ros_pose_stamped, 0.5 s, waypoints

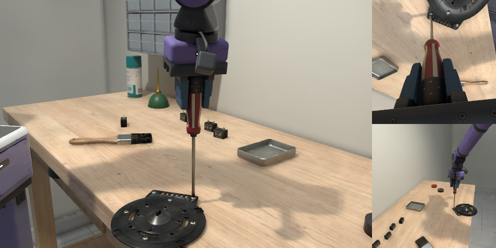R 772 91 197, -7 17 -98, -91 -41 -1, 27. Camera 836 -495 331, -12 95 -29, 99 13 1
pose: {position: {x: 0.7724, y: 0.0915, z: 0.1974}, orientation: {x: -0.837, y: 0.540, z: 0.073, w: 0.052}}
gripper: {position: 0.0272}

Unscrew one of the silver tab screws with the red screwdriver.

pose: {position: {x: 0.7696, y: 0.0867, z: 0.1956}, orientation: {x: -0.996, y: 0.031, z: 0.087, w: 0.008}}
gripper: {position: 0.0176}
